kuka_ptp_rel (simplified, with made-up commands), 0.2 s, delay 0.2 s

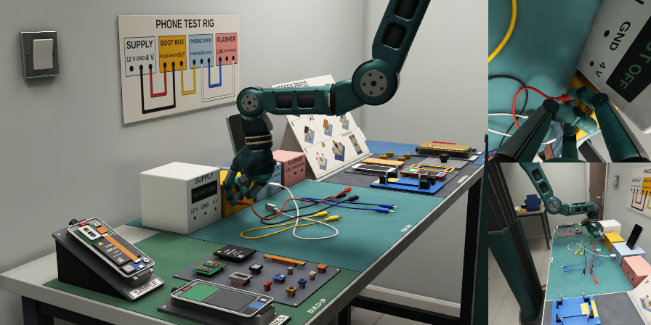R joints -19 12 74 4 -95 28, 483 107 42, 51 -9 -86, 85 -15 51, 19, tips 0 30 106, 5 3 152, -16 9 156. Torso joints 819. Base. Camera -381 1265 454, 57 -79 -22, -81 -59 -1

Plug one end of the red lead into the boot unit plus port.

PTP_REL {A1 -0.19, A2 -0.73, A3 1.06, A4 0.02, A5 -0.28, A6 0.21}
GRIP(4.1)
